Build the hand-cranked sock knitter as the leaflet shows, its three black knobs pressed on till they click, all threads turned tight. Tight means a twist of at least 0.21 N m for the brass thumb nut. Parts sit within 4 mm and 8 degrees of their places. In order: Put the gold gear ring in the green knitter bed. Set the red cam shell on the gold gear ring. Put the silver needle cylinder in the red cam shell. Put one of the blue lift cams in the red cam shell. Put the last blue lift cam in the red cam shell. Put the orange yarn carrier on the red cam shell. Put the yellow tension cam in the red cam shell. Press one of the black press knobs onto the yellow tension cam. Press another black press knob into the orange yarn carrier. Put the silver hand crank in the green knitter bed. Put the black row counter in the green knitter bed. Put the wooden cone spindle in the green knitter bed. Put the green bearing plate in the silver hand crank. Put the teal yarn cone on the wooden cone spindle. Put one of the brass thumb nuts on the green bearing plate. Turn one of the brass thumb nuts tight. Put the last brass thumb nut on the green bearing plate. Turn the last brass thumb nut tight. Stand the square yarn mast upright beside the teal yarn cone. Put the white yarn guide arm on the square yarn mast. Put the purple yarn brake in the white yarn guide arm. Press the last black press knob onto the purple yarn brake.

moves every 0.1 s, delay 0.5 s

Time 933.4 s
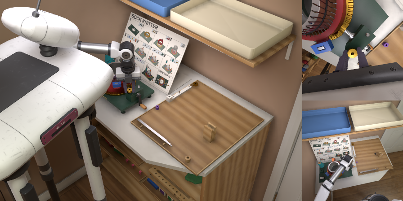C541 R469772576500600502600500495025e379707570

R501499500500558501500e502513503
R501499500500558501500
R501499500500558501500
R501499500500558502500
R501499500500557502500
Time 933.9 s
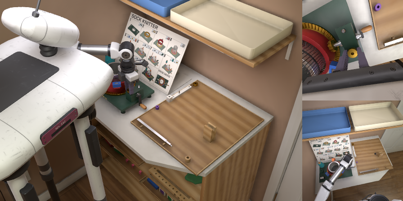C541 R469772576500600502546502411025e378713571

R501499500499557501500
R501499500499558501500
R501499500499558502500
R501499499499558502500
R500499499499558502500
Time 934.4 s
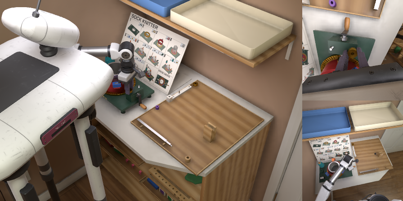C541 R469772577500600502446502416025e378719572

R500499499500558502500
R500499499500558502500
R500499500500558502500
R500499500500558502500e504508503
R500499500500554502510
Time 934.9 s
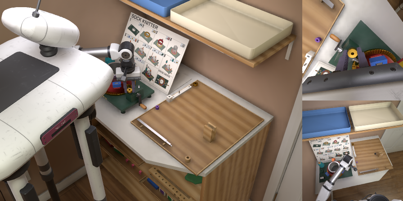C541 R469772577500600502400500504025e379723572

R500499500500534502508
R500499500500513502500
hold
hold
hold
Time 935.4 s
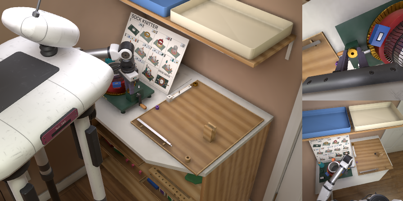C541 R469772577501600501453499588025e379727573

hold
hold
R500500500501477499500e497478497
R500500500501454499500
R499499500501443499500
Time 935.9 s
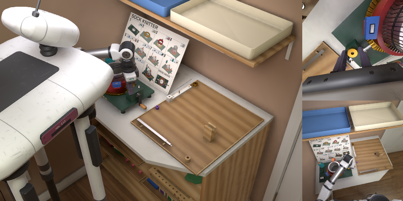C541 R469772577499600501472498596033e380728573

R500500500500442499500
R500500500500442499500
R500500500500442499500
R500500499501443499500
R500500500501443499500
R500500500501442499500
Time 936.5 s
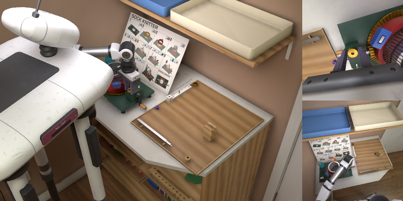C541 R469772577499600502428498569033e379720572

R500500500500442499500
R500500500500443499500
R500500500501443499500
R500499500501442499500
R500500500501442499500e500495499
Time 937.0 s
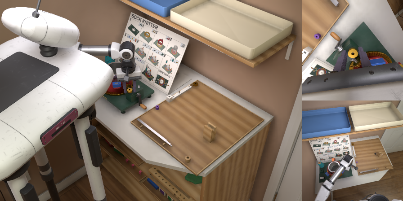C541 R469772576499600502404500472033e379715572

R500500500501442499500e499500500
R500500500500443499500
R500500500501443499500
R500500500501442499500
R500500500501442499500
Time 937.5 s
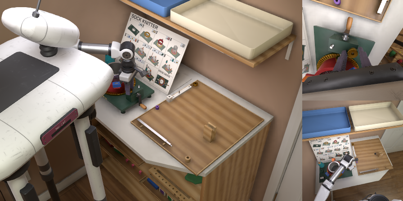C541 R469772576499600502476502403033e379708570

R500500500500442499500e501489497
R500500500500442499500
R500500500501443499500e501490497
R500500500501443499500e501493498
R500500500501442499500e499504501
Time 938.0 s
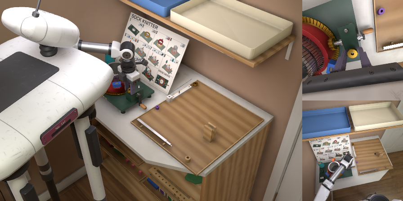C541 R469772576499600502572502431033e380704569

R500500500501442499500e500507502
R500500500500446499500
R500499500500466500500
R500500500500487500500
hold
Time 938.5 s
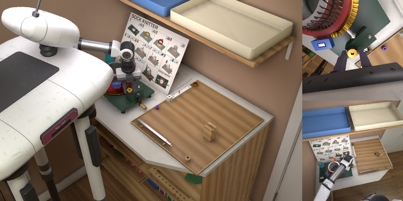C541 R469772576500600502596500528033e380698568

R500500500500500500467
hold
hold
hold
hold
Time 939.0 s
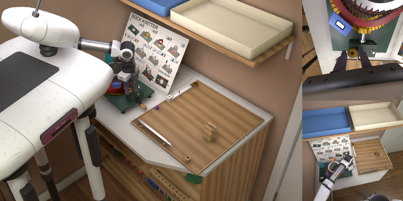C541 R469772576499600502553499585033e380698568

hold
R500500500500523500500
R500500500500547501500
R500500500499557501500
R500500500499557501500
R500500501499558501500e500518505
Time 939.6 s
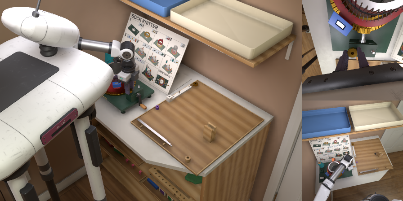C541 R469772576499600502553499585025e380698568

R500500501499558502500
R500500501500558502500
R500500501500557501500
R501500501500557502500
R501500501500558502500
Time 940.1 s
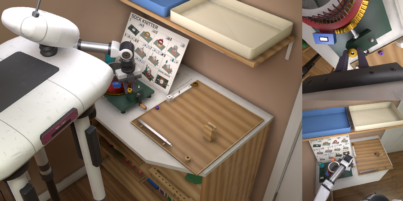C541 R469772576500600502596499527025e379703569

R501500501500558501500
R501500501500558501500
R501500500500558501500e502513503
R501500500500558501500
R501499500500558501500
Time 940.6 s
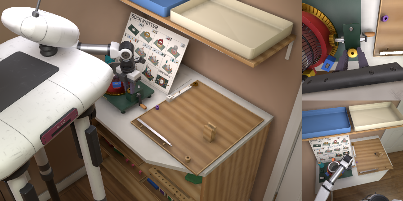C541 R469772576500600501572501430025e378711570

R501499500500558502500
R501499500499557502500
R501499500499557501500
R501499500499558501500
R501499500499558502500
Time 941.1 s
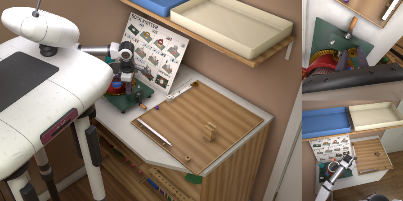C541 R469772577500600502475502403025e378717572

R501499499499558502500
R500499499499558502500
R500499499500558502500
R500499500500558502500e502508502
R500499500500558502500
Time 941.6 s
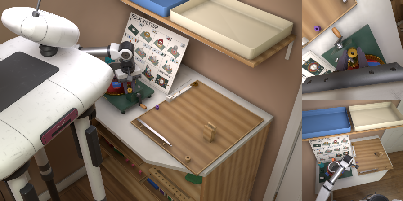C541 R469772577500600502404501473025e379722572

R500499500500554502510
R500499500500534502508
R500499500500513501500
hold
hold
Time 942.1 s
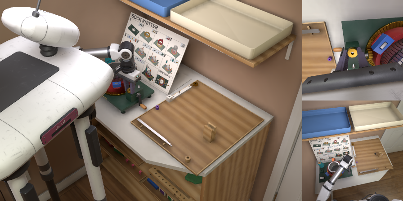C541 R469772577500600502428499570025e379726573

hold
hold
hold
R500500500500478500500
R500500500501457500500
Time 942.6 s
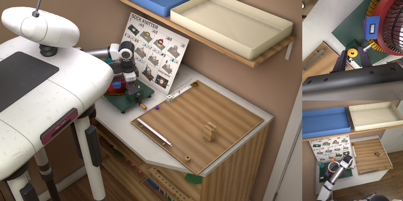C541 R469772576500600501472499596033e380727573

R499500500501447500500e500496500
R500500500500447499500
R500500500500446498500
R500500500501446499500
R500500499501447499500
R500500500500447499500
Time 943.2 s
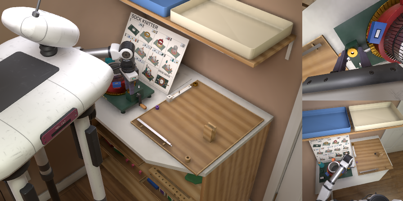C541 R469772577499600502445498583033e380726573

R500500500500446499500
R500500500500446499500e499494499
R500500500501447499500
R500500500501447499500
R500500500500446499500
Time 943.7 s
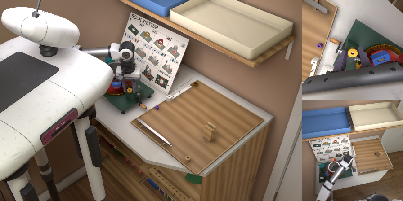C541 R469772576499600502400499502033e379723573

R500500500500446499500
R500500500501446499500e500493499
R500500500501447499500
R500500500500447499500
R500500500500446499500
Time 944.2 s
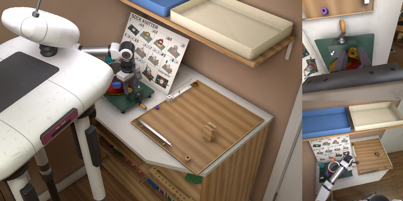C541 R469772577499600502442501418033e379718572

R500500500501446499500
R500500500501446499500
R500500500500446499500e501491498
R500500500500447499500
R500500500501447499500
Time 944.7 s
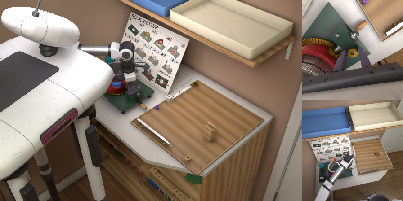C541 R469772576499600502535502406033e379714571

R500499500501450500500
R500500500500468500500
R500500500500488500500
hold
R500500500500500500467
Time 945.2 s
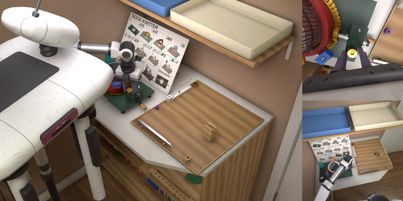C541 R469772577500600502597501477033e379708570

R500500500
hold
hold
hold
hold
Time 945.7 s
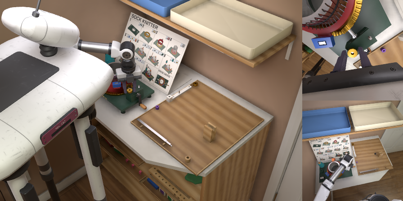C541 R469772577499600502597501524033e380704569

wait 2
R500500500500521500500
R500500500499542500500
R500500500499552501500e499516504
R500500500499553501500
R500500500500553501500
R500500500500553501500
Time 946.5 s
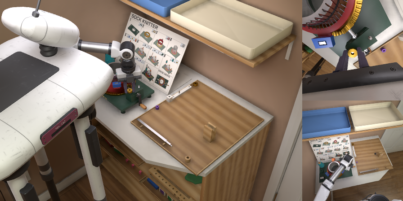C541 R469772577499600502597501524025e380704569

R500500500500552501500
R500500500500552502500
R500499500500553502500
R500499500500553501500
R500499500499553501500
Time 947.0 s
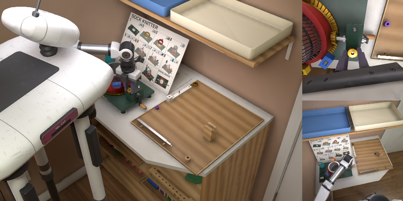C541 R469772576500600502581501442025e379711570

R500499500499553501500e501512502
R500499500499553501500
R500499500499552502500
R500499500499552502500
R500499500499553502500
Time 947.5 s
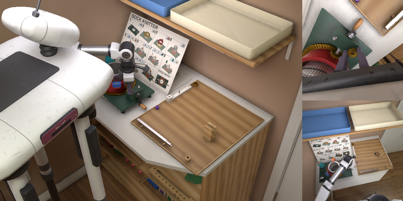C541 R469772576500600502499502400025e378715571

R500499500499553501500
R500499500500552501500
R500499500500547502500
R500499500500541502500
R500499500500535501500
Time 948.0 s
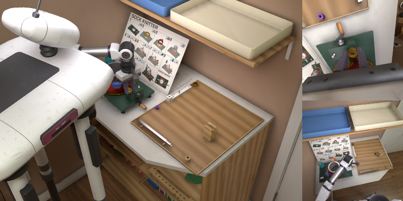C541 R469772576500600502418501443025e379721572

R500499500500528501500
R500499500500517501500
hold
hold
R500500499500501500510
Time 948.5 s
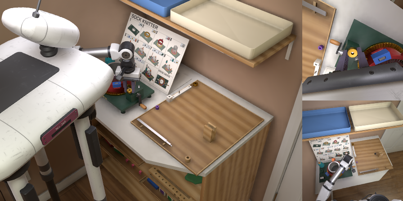C541 R469772577500600502403499524026e379724573

R500500499500501500508
hold
hold
hold
hold
hold
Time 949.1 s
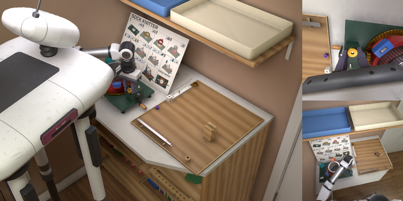C541 R469772577499600502412498548027e380725573

hold
hold
hold
R500490500
R502480500500499500500e503480500
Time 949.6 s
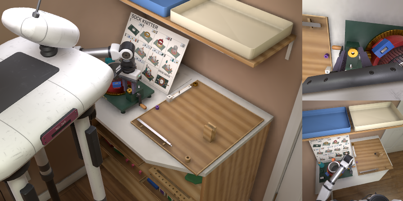C541 R469772576499600502413498549035e380725573

R514476501500493500500e513467504
R528479501500486500497e527468510
R542489501499480500500
R551498502499476499500
R555504503500475499500
R555506503500475500500
R555508504500475500500
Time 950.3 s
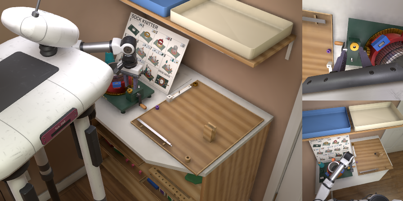C541 R472764577499600502410498543035e382717574

R554509506500475499500
R554511507501475499500
R553512509501474499500
R553513511500474499500
R552514514500475499500
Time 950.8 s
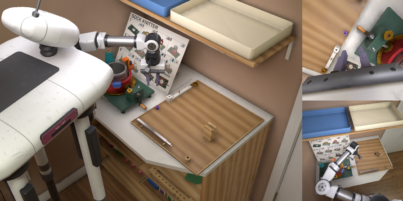C541 R499764579498600500400498501032e407710582

R550516518500475499500
R548518522501476499500
R544519526501485499500
R540520529501494499500
R532520532
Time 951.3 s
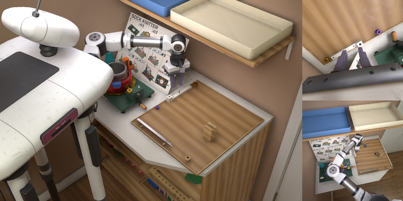C541 R527770584499600499410499456032e435711584

R523518532
R510515530
R500513527
R495510522
R495506516
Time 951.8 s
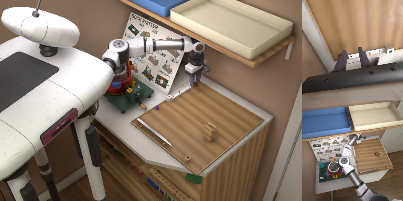C541 R550779597500600499426499432032e460717579

R497503509
R498501504500500500500
hold
hold
R500509501
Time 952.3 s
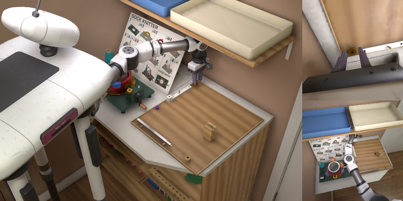C541 R553786610500600500426500433032e470723575

R499516502
R499516501
R499511501
R499507501
R499505501
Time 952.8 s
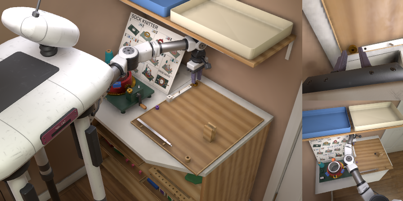C541 R552786612500600500426500433032e470723575

hold
R500501500
R500500500500500500468
hold
hold
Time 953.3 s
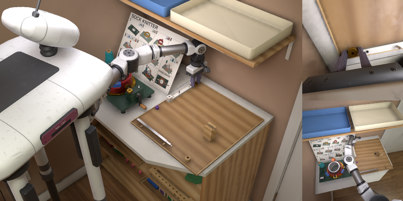C541 R552793613500600500426500433032e470727575

hold
hold
hold
R500490499
R501480496
R504474486
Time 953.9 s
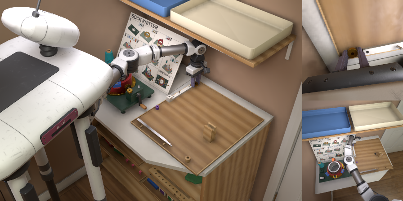C541 R552793613500600500426500433027e470727575

R506474475500498500500
R502476470500490500500
R494480470500480500500
R487484474500471500500
R483486478499466501500
R480488481499465501500
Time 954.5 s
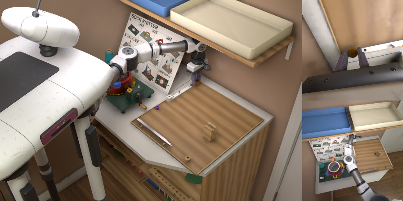C541 R552787610500600500426500433027e469724576

R478489483500464500500
R476489485500464500500
R475490487499464500500
R474491488499464501500
R473491490500464501500
